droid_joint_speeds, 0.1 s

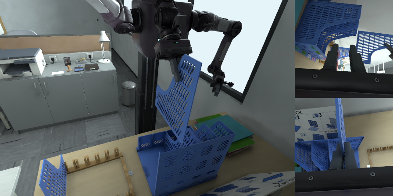R joints 131 43 -112 129 -75 -13 -3, 502 -155 528, 64 -4 -77, -6 -100 0, 2. L joints -10 85 -80 101 64 41 -29, 281 310 266, 69 -71 -14, 10 -10 99, 20. Torso joints 932. Base. Camera 879 -430 728, -78 34 -53, 38 92 4

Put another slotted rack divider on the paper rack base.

[-0.02, 0.01, -0.01, 0.00, 0.01, -0.03, -0.01, 1.00, 0.00, 0.00, 0.00, 0.01, 0.00, 0.00, -0.01, 0.81, 0.000, 0.000, 0.000, 0.00]
